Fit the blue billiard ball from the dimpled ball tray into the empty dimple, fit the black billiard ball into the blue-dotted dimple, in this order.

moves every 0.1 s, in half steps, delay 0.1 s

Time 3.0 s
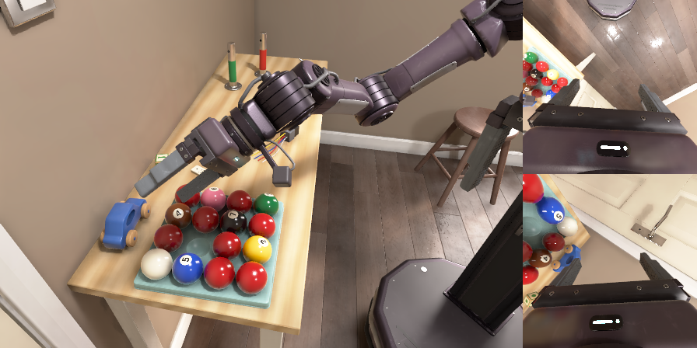C541 R471588330423555469472427438110e567592412 L566558298500600500556500417110e640488287

R536514445497508483500e506502442
R534510453496506485500e506500450
R533506461498504488500e505498458
R527504470500504490500e504496466
R520502479499502494500
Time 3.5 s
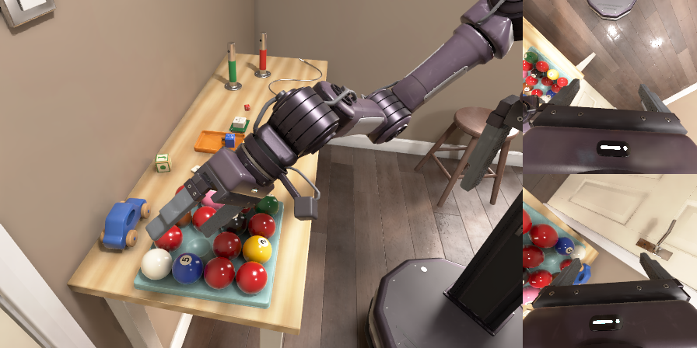C541 R479590318429564472460430441110e569592400 L566558298500600500556500417110e640488287

R512500488
R507498497500500498500
hold
R502498500
hold
hold
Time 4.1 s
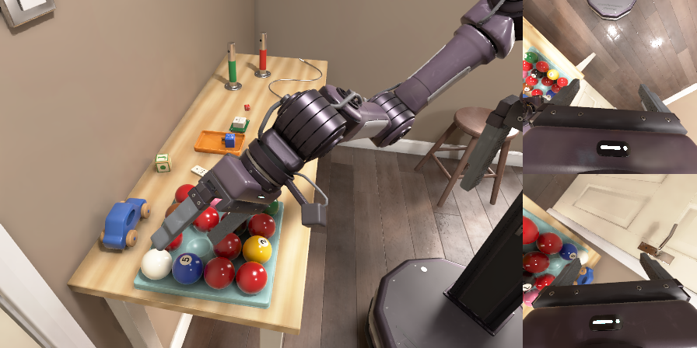C541 R480591317430565472459430441110e569592398 L566558298500600500556500417110e640488287

hold
R504496501
R504494501
R504496501
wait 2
R499506508501502492460
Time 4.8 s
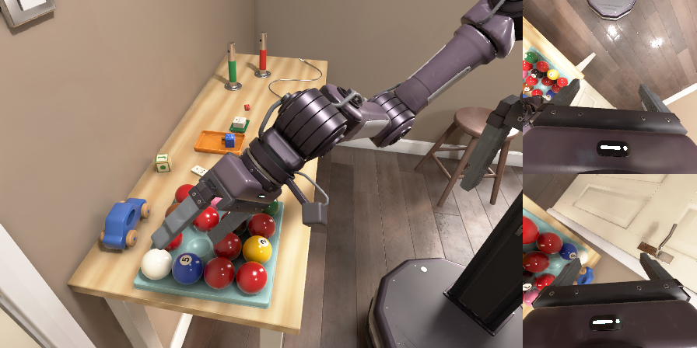C541 R480591318430566472459431441110e569592398 L566558298500600500556500417110e640488287

R491516517503502482460
R486526524506502475460
R485534530508502467500
R485538530508502465500
R487538528508502465462
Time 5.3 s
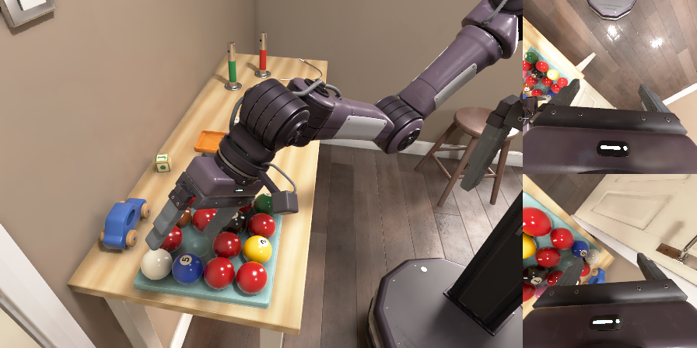C541 R475599324448582477442446438085e570588388 L566558298500600500556500417110e640488287

R489538529508502465500
R492540525508502465500
R494542521508504465500
R497542518507504469500
R500534512503502480500
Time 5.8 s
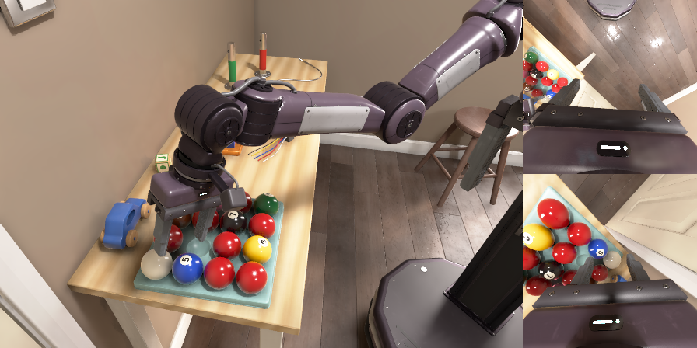C541 R472612331480597485427475437061e562575382 L565558298500600500556500417110e640488287

R503524507501500492500
R504512503
R504500501500500500500
hold
hold
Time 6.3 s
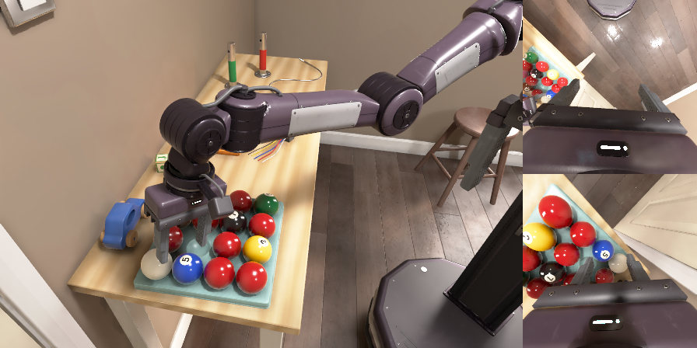C541 R472614331482597485426477437061e561573381 L566558298500600500556500417110e640488287

R506508501
R506522503
R506538503
R504548503
R504548503
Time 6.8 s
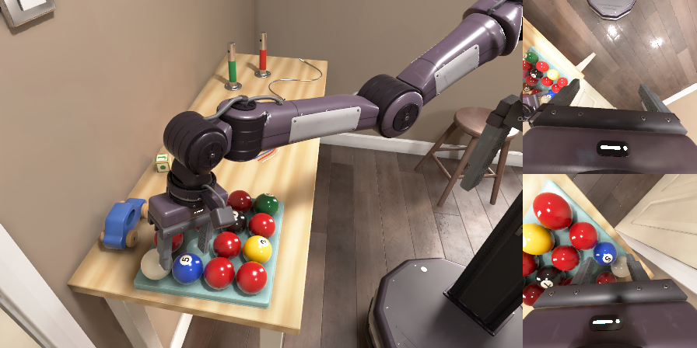C541 R472623331482597485426477437061e562575382 L566558298500600500556500417110e640488287

R504538501
R506524501
R506514501
hold
hold
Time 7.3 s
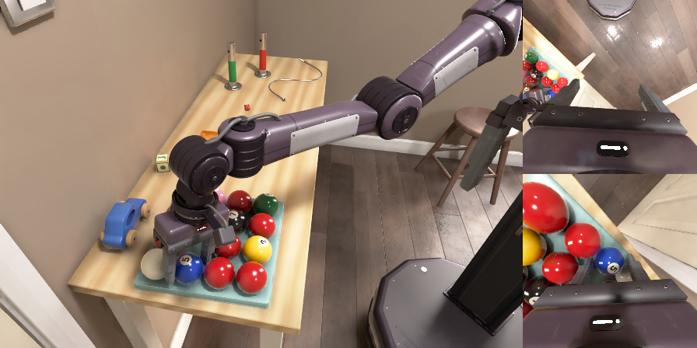C541 R473630332482597485426477437061e562576383 L566558298500600500556500417110e640488287

hold
hold
hold
R506496499
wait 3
R504498501502500500486
hold
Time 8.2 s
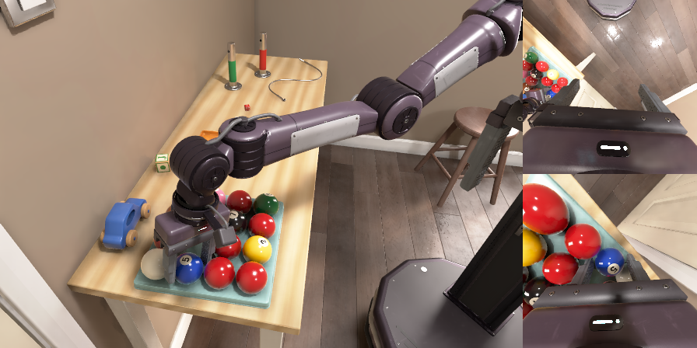C541 R473630331482597486426477437061e562576383 L566558298500600500556500417110e640488287

hold
R506496501
hold
hold
R504490501
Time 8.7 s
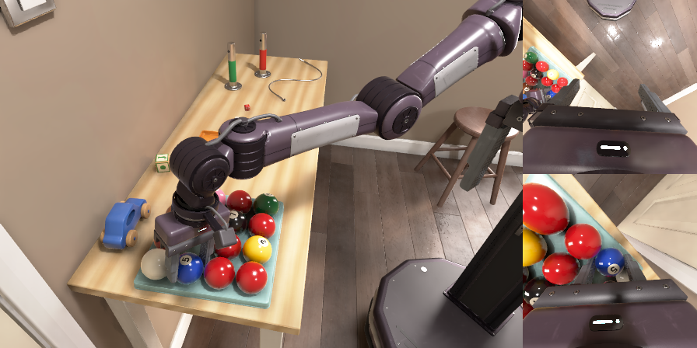C541 R473630332482597486426477437053e562576383 L566558298500600500556500417110e640488287

R504480501
R504460499
R506440499
R508430513503502496500
R511434540508504489500
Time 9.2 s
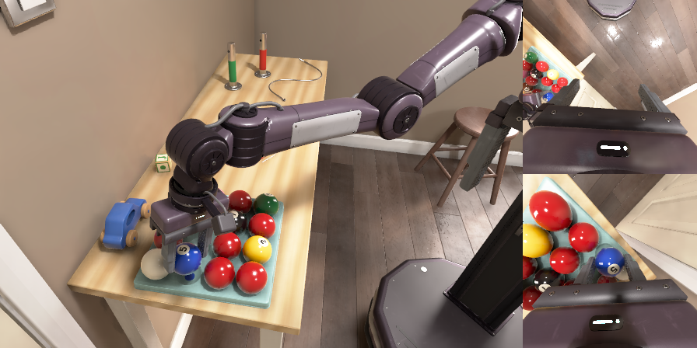C541 R473618332483598486425478437053e562575382 L566558298500600500556500417110e640488287

R512456559513506486500
R514484563513506486500
R512504549510504489500
R508512528505502493500
R507512509
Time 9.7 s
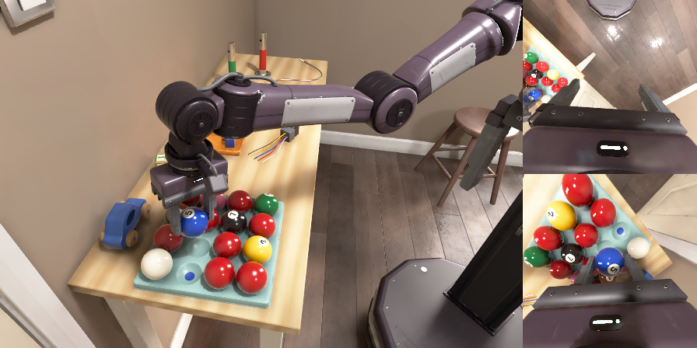C541 R475615346494600496421493439053e560574385 L565558298500600500556500417110e640488287

R506504501
hold
hold
hold
R504506501
R504518501
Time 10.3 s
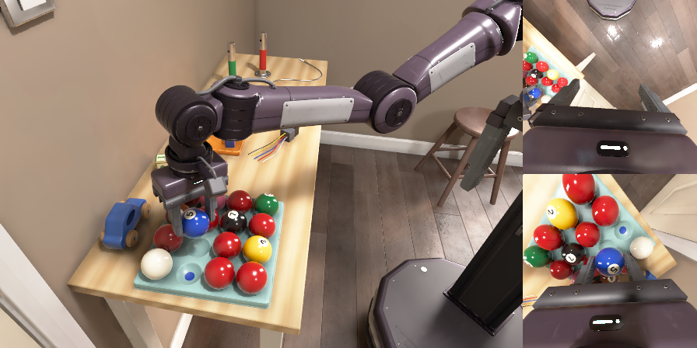C541 R475617346494600496421492439053e560574385 L566558298500600500556500417110e640488287

R504534501
R504544501
R506542501
R504530501
R504520501
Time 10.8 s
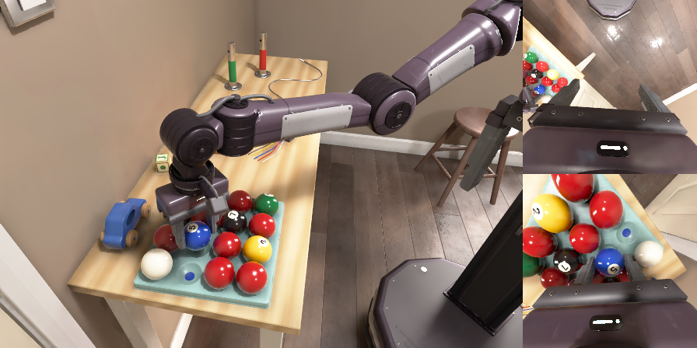C541 R475628346494600496421493439053e561576386 L565558298500600500556500417110e640488287

R504512501
R506504501
hold
hold
R504498499500500500514
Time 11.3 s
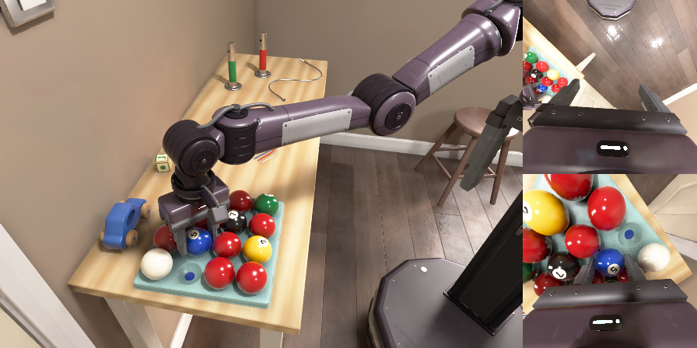C541 R475630346494600496421492439053e561576386 L566558298500600500556500417110e640488287

R504498499500500500508
hold
hold
hold
hold
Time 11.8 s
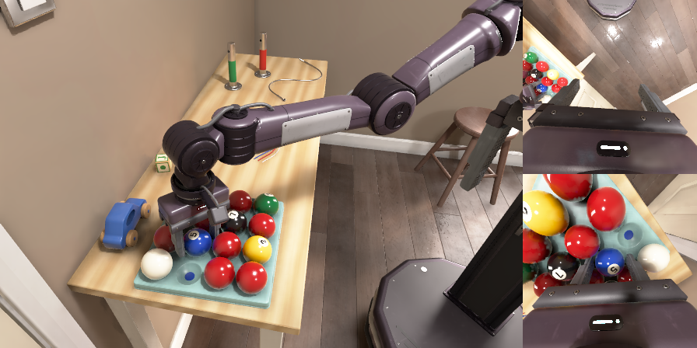C541 R475630346494600496421493439061e561576386 L566558298500600500556500417110e640488287

R506494501
R506486501
R506476501
R504456501
R508440501
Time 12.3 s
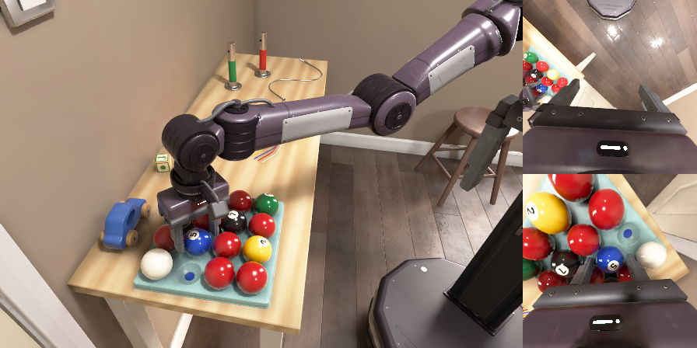C541 R475623346494600496421492439061e561576386 L566558298500600500556500417110e640488287

R521432510498500502500
R539440523497502504500
R556464538497504506500
R565490545495502505500e552564505
R558508540495502503500
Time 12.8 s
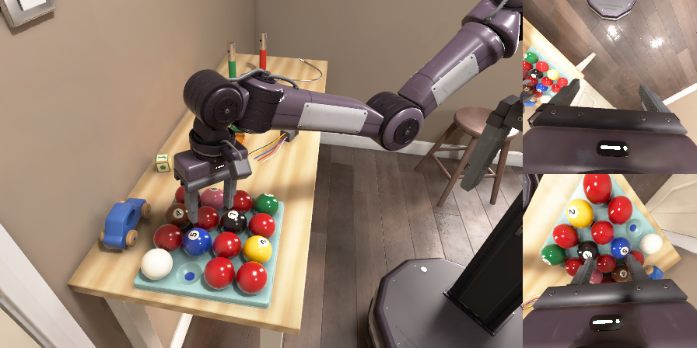C541 R486613353489599492421487440061e571589386 L566558298500600500556500417110e640488287

R542518529498502502500
R524522516
R511518506500500500500
R506510501
hold
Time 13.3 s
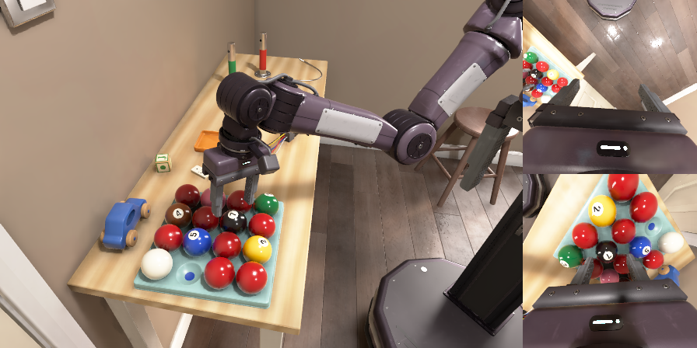C541 R491617358488599491420485441061e577595388 L565558298500600500556500417110e640488287

hold
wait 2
R502498500
R500500500
hold
hold
